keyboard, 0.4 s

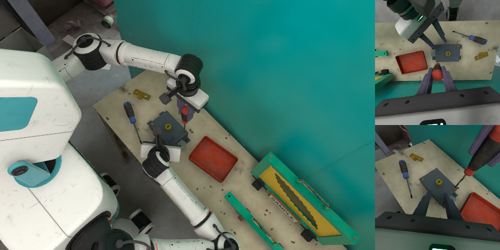R -43 968 381, 6 79 61, 99 0 -11, 42. L 30 844 431, 0 100 0, -76 0 65, 28. Base. Camera 1049, 4 91 42, 100 -4 0

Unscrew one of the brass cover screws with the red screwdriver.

L> f4 e1 x27
